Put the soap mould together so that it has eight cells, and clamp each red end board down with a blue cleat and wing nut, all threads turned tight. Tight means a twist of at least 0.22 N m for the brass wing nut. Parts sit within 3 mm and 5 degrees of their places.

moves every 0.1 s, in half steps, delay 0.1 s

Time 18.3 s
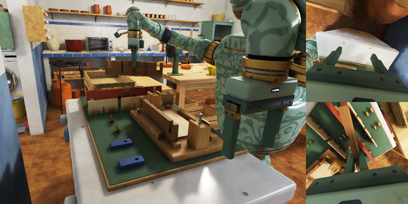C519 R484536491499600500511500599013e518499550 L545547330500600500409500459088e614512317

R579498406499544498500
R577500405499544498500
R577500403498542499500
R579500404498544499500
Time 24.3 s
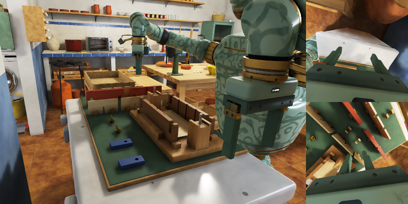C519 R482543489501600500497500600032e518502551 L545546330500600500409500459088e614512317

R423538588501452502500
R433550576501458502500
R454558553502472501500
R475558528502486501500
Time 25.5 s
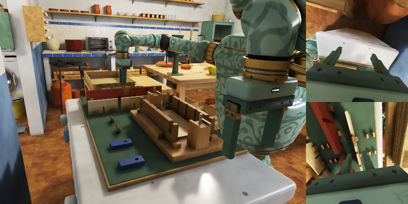C519 R464562510500600500460500591032e519509556 L545546330500600500409500459088e614512317

hold
R502510501
R502524501
R502536501
R502542501
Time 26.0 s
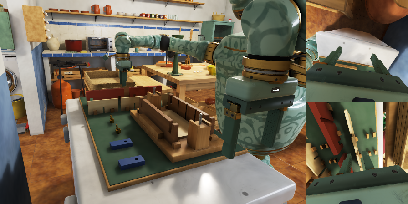C519 R464564510500600500460499591032e519511556 L545547330500600500409500459088e614512317

R500534500
R500522500
R502510499
hold
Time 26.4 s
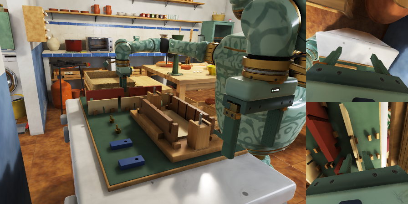C519 R464572510500600501460499591032e519514556 L545547330500600500409500459088e614512317

hold
hold
R500498500500500500468
hold
hold
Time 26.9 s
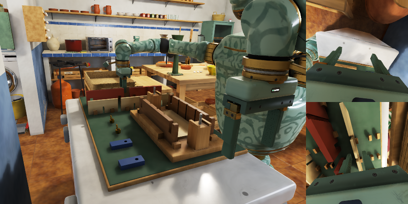C519 R464572510500600501460499591011e519514556 L545547330500600500409500459088e614512317

hold
R501488502
R501468502
R503440497500498500500
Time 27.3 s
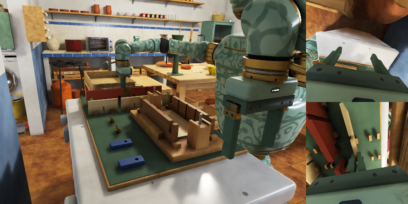C519 R464571510500600501460499591005e519513556 L545547330500600500409500459088e614512317

R507410491500496500500
R515394477500488500500
R527394458501478498500
R538404438501468498500
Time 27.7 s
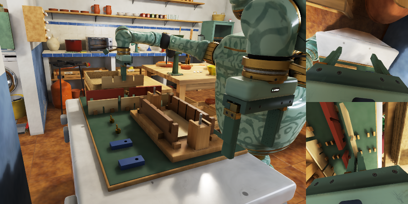C519 R467551506499600500453500588005e519503554 L545546330500600500409500459088e614512317

R550422421500460500500
R559444409500456500500
R563460403501452498500
R564474400501450498500
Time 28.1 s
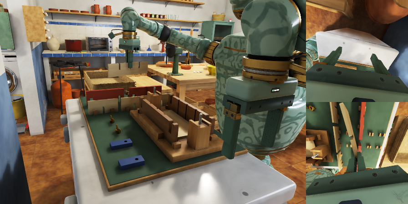C519 R478535488500600501428499570005e516495545 L545547330500600500409500459088e614512317

R564484398498448499500
R567492396498448499500
R567498396499448498500
R567500394499448498500
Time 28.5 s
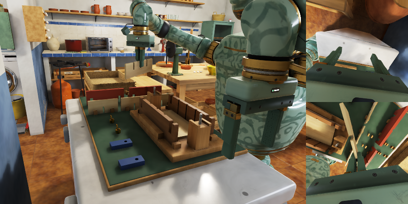C519 R492532465499600501407499537005e512491530 L545546330500600500409500459088e614512317

R567500394498448499500
R567504394498448499500
R565508396498448499500
R562522399496450499500
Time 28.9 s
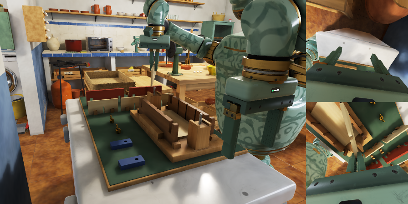C519 R506532442499600502400499497005e509488509 L545546330500600500409500459088e614512317

R560544405496452499500
R550568421498460499500
R535588441498472499500
R522590467499484498500
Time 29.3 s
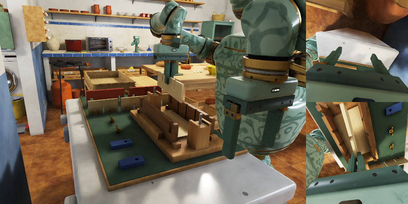C519 R518544423499600501406500465005e509495492 L545547329500600500409500459088e614512317

R511578484498492499500
R504558495
R502540501498500499500
R502522501
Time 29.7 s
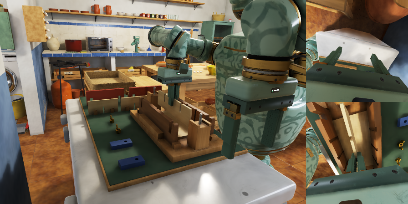C519 R520559419499600501409500459005e507503490 L545547330500600500409500459088e614512317

R500508500
hold
hold
hold
hold
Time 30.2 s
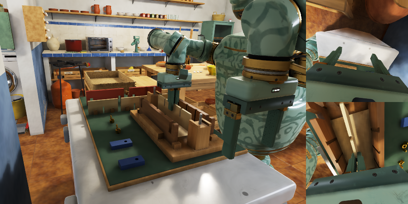C519 R520561419500600500409500460005e507504490 L545547330500600500409500459088e614512317

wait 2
R502506501
R502514501
R502516501
R502512501
hold
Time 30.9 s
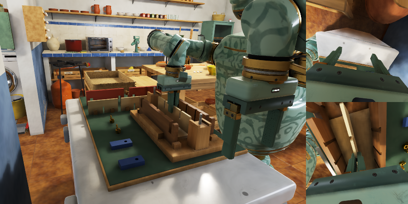C519 R520564419500600500408500460005e507506490 L545547330500600500409500459088e614512317

hold
R500500500500500500510
R500500500500500500505
hold
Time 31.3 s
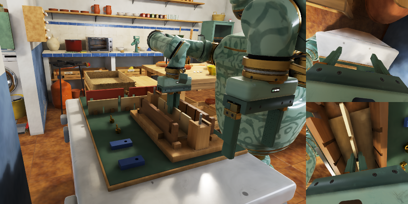C519 R520565419500600501408500460015e507506490 L545547330500600500409500459088e614512317

hold
hold
hold
hold
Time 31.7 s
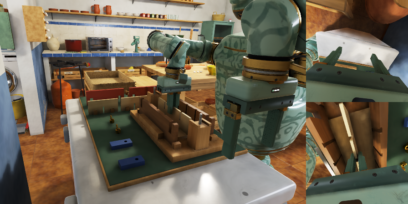C519 R520565419500600500409500460010e507506490 L545547330500600500409500459088e614512317

R501480502500500500530
R499462502
R498448508500504500500
R492440521500510500500
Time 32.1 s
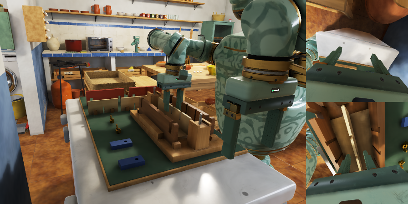C519 R520559420500600500408500460040e507502491 L545547330500600500409500459088e614512317

R479444550500526500500
R467458578500542500500
R461474595500550500500
R456484604502556501500
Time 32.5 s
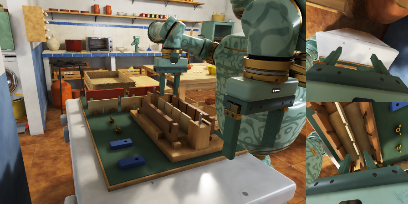C519 R515549432500600499402500483040e506497507 L545547330500600500409500459088e614512317

R455492606502558501500
R455498608502558501500
R452502609502558501500
R453502607502558501500
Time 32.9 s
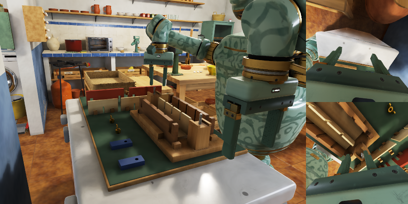C519 R506547453499600500402500521040e508498525 L545547329500600500409500459088e614512317

R455502606502558499500
R455504606502558501500
R455510608502558501500
R455512606502558501500
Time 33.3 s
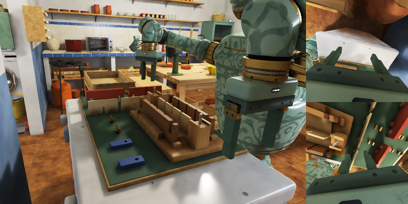C519 R495548479500600500424500565040e517503550 L545547330500600500409500459088e614512317

R458518598502554501500
R463526587502546501500
R474534563502534501500
R485538539502520501500
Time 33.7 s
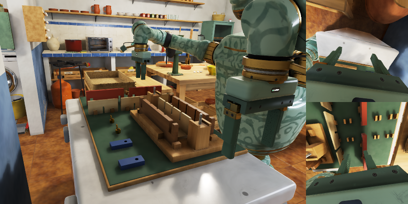C519 R487552497500600500450500587040e523507559 L545546330500600500409500459088e614512317

R493532517502510501500
R499524504
R500512500
hold
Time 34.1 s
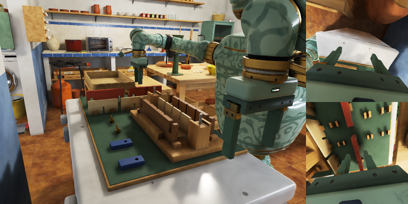C519 R485559502500600500459500591040e524510562 L545547330500600500409500459088e614512317

hold
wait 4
R500512500
R501524498
R502534501
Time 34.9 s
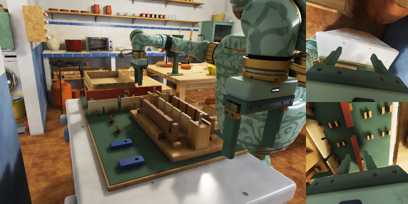C519 R485561502500600501459499591040e524511562 L545546330500600500409500459088e614512317

R502540501498500501500
R500534500
R502522501
R502510501
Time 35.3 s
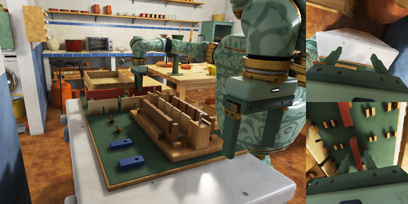C519 R485569502499600500459500591040e524514563 L545546330500600500409500459088e614512317

hold
hold
R500500500500500500460
hold
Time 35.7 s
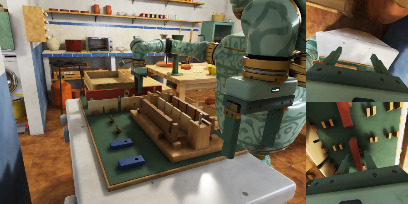C519 R485570502499600500459500591031e524514563 L545546330500600500409500459088e614512317

hold
R502498501
R502494501
R502478501
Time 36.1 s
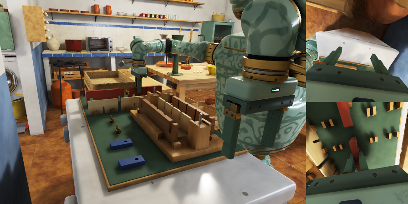C519 R485570502499600500459500591013e524514563 L545547330500600500409500459088e614512317

R500454500
R502420494
R504394487
R507388469502500499500
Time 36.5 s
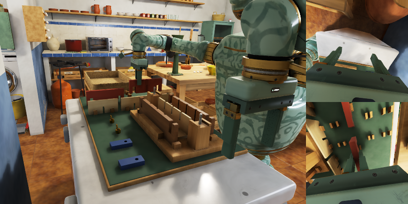C519 R485553501499600499459500591013e524509561 L545546330500600500409500459088e614512317

R513394448
R519414420
R525438399
R528466387
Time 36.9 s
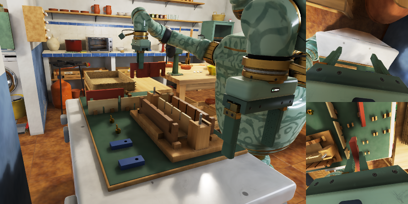C519 R489534484500600501459499591013e517498548 L545547330500600500409500459088e614512317

R529486382
R530498380
R530504380
R528514387
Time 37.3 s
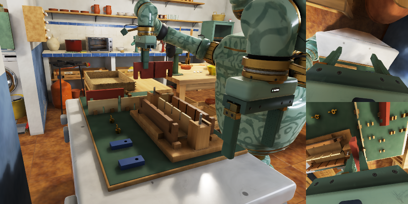C519 R494533461500600501459499591013e510495532 L545547330500600500409500459088e614512317

R525526403
R517540434
R510552465
R503546488
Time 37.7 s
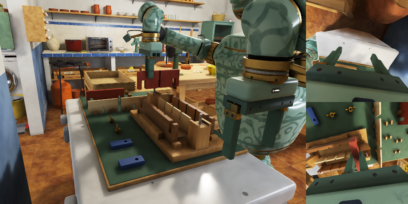C519 R499541442499600501459499591013e506499512 L545547329500600500409500459088e614512317

R501530498
R501514502
hold
hold
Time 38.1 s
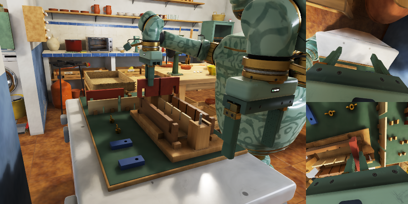C519 R499545442499600500459499591013e505502513 L545547330500600500409500459088e614512317

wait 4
R500506500
R500514500498500501500
R502522501
R502528501500500500500
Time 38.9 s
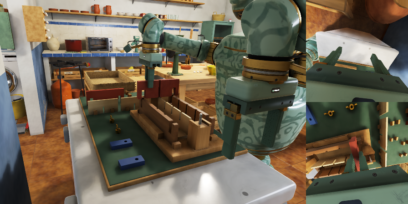C519 R499549442499600499459500591013e505504513 L545547330500600500409500459088e614512317

R502540501
R502550501
R501550502
R501546502
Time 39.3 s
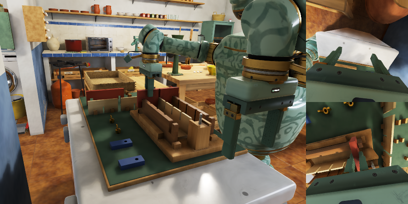C519 R499558442499600500459499591013e504509513 L545547329500600500409500459088e614512317

R502536501
R502524499
R502512501
hold
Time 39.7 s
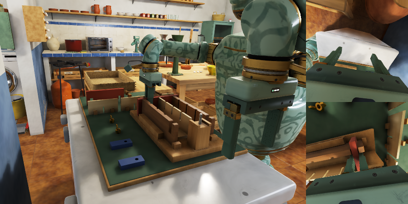C519 R499565442499600500459499591013e503514514 L545546330500600500409500459088e614512317

hold
hold
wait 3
R500500500500500500527
hold
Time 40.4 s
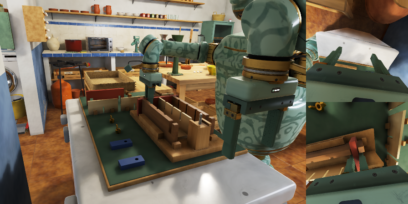C519 R499565442499600500459500591016e503514514 L545547330500600500409500459088e614512317

hold
hold
hold
R502484501
R500466500
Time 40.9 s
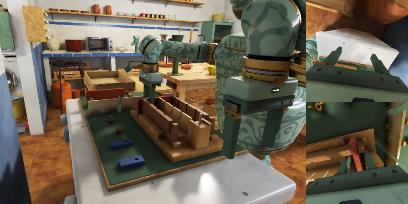C519 R499565442499600500459499591040e503513514 L545547330500600500409500459088e614512317

R496440505
R490420512
R475422530
R454442551
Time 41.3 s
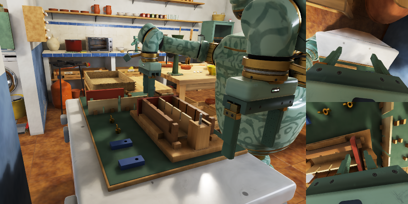C519 R497551444499600500459500591040e505504516 L545547329500600500409500459088e614512317

R437466569
R425486583
R421496588
R420500590502500501500
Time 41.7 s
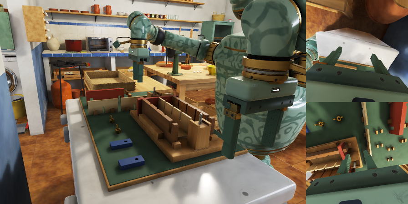C519 R482544460499600499459500591040e508501528 L545547330500600500409500459088e614512317

R419504589
R419508589
R424520584
R433534575
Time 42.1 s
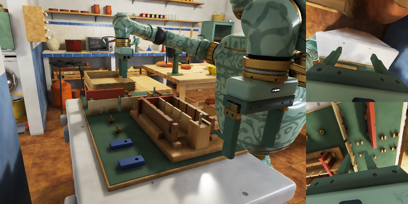C519 R465546480500600499459500591040e510502536 L545547330500600500409500459088e614512317

R452546553502500501500
R473552528
R490546512
R499532504
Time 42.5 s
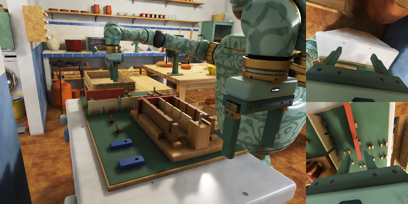C519 R456556490500600500459500591040e509507537 L545547330500600500409500459088e614512317

R502516501
hold
hold
hold
